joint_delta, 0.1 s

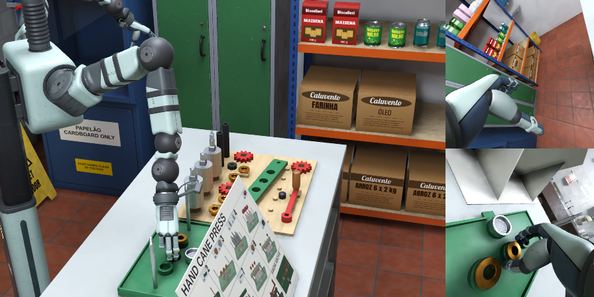R joints 133 37 -53 114 13 8 60, 157 -632 40, -2 0 -100, -45 -90 1, 46, tips 12 10 105, 20 68 106, 5 68 105, -8 35 52. L joints 151 54 44 119 60 0 -31, 489 275 246, 0 0 -100, -100 0 0, 81, tips 13 10 103, 18 -89 104, 3 -89 105, -11 -90 102. Torso joints 786. Base. Camera -357 -1832 1013, 43 77 -47, 87 -50 -3

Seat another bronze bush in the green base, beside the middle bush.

R531474471517491483487499t500500500i500501500m500500500r500499503 L500501500500500500499500 B500500500
